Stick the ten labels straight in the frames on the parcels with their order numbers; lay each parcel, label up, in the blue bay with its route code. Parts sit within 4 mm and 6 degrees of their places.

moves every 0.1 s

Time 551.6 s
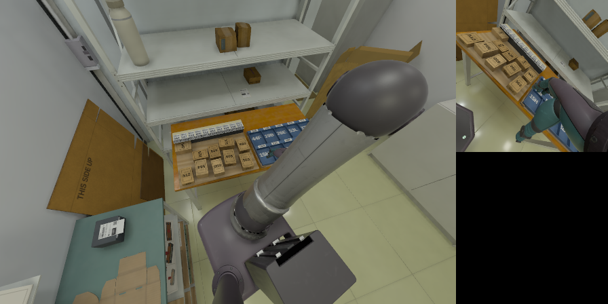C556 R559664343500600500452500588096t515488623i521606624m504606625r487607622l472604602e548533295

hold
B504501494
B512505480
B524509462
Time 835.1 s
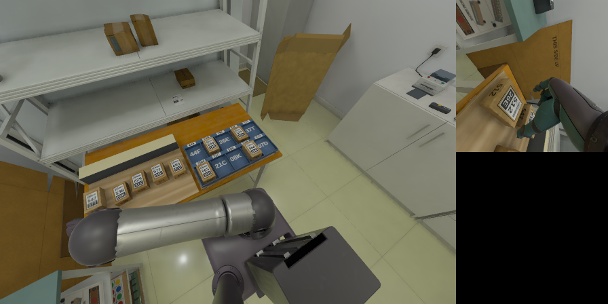C556 R342692280469579553414500449063t515494624i515600625m507543574r490540566l478540559e440585259

R501518500
R501534500
R501541501
R501532500
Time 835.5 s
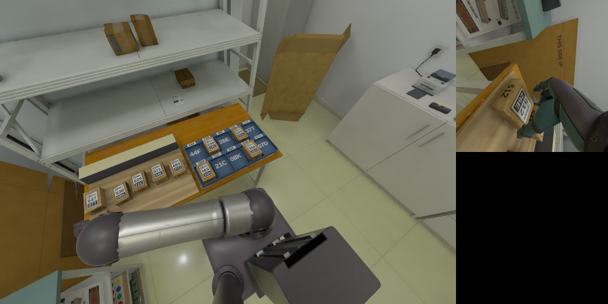C556 R342702280469579553414500449063t515494624i515600625m507543574r490540566l478540559e438592259

R501518500
hold
hold
hold
Rt500505500i500494500
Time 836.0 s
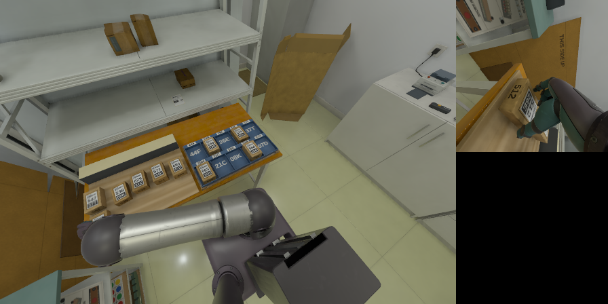C556 R342705280468579553414500449063t515494624i515600625m507543574r490540566l478540559e437596259

hold
Rt500504500i500495500
Rt500504500i500495500
Rt500504500i500494500
Rt500504500i500499500
Rt500505501i500495501r500500499
Rt500512501i501488501m500500497r500500497l501500498
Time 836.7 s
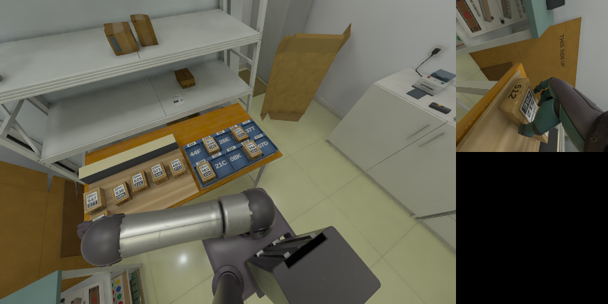C556 R342705280468579553414500449053t515500625i515593625m507543574r490540566l478540559e437596259

R501495500t500517501i501482501
R501476500m500500497r500500497l501501497
R503454502m500500497r500500497
R512444510m500500497r500500497l500500498
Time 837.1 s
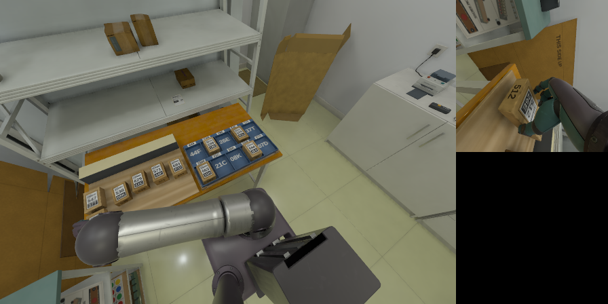C556 R342697281468579553414500449052t515501625i515591626m507543570r490540562l479540556e439590259

R526451520m500500497r500500497l500500498
R539469532m500500497r500500497l500500498
R548484539
R553495545m500500497r500501497l500501498
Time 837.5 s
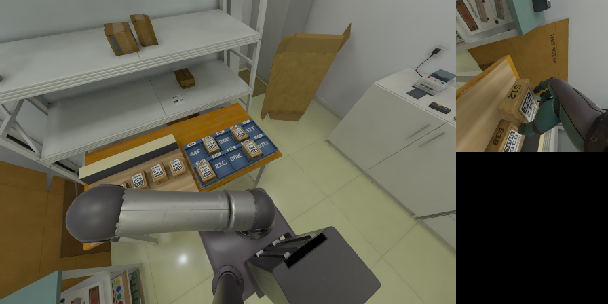C556 R354687291468579553414500449052t515501625i515591626m507543566r490540559l479540553e444574268

R555498546
R555499546500501500500
R555499545i501484500m500501498r499501499l500501498
R555499545
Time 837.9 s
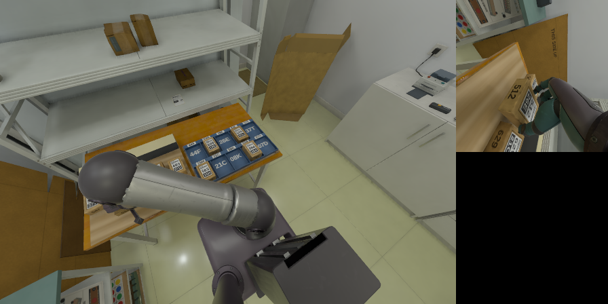C556 R372687307468579553414499449052t515501625i515591626m507544564r490541556l478542551e448566281

R555499546
R555499546m500501499r500502499
R556500546
R556499546
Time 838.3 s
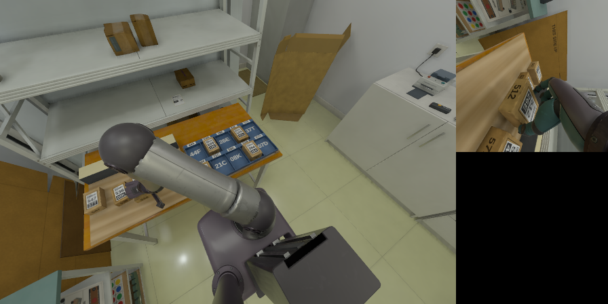C556 R388687321468579553414500449052t515500625i515591626m507545562r490543556l478542550e453561295

R556499546e516494535
R555499546500501500500e517495534
R555500546
R555500546
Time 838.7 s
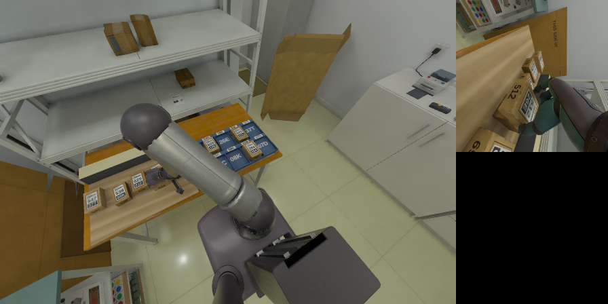C556 R408687338469579553413499450052t515500625i515591626m507545562r490543556l478542550e459559307

R556499546
R556499546
R556499546
R555499546
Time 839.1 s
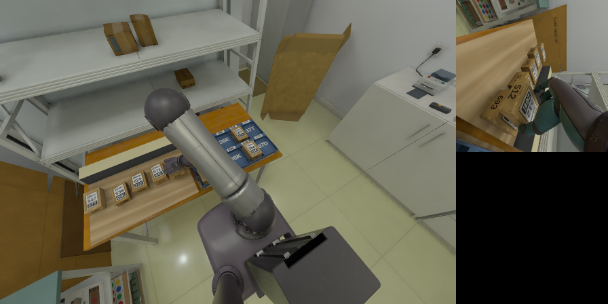C556 R427687354469579553413500450052t515500625i515591626m507545562r490543556l478542550e466559319

R555499546
R555499546500501500500t501517500e522506530
R555500546e521508528
R556500546
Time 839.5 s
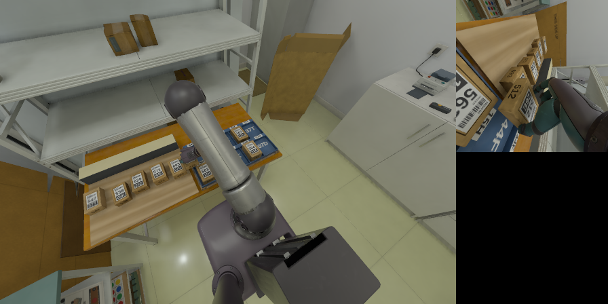C556 R444687369469579553413499450052t516501625i515591626m507545562r490543556l478542550e474561330

R556499546
R556499546
R555499546
R555499546
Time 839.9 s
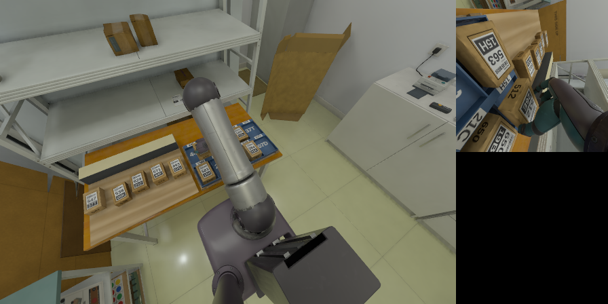C556 R462687385469579553413499451052t516501625i515591626m507545562r490543556l478542550e482565339

R555499545500501500500
R556499545
R555499545
R556500546
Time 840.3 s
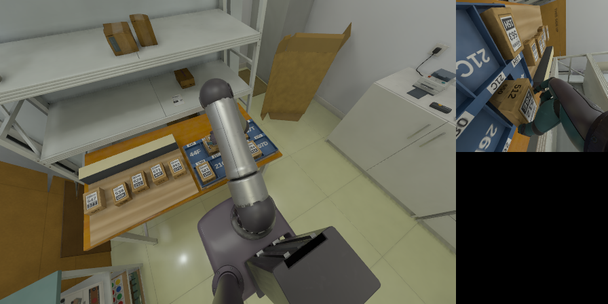C556 R481687401469579553413499451052t516501625i515591626m507545562r490543556l478542550e492570348

R553502544
R545518537501501499500
R533532526
R519531514
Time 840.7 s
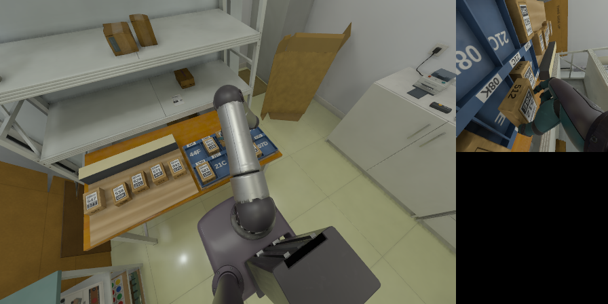C556 R495694413470579554413500452052t516501625i515591626m507545562r490543556l478542550e500581356

hold
hold
R500500499
R500499499500500500500
hold
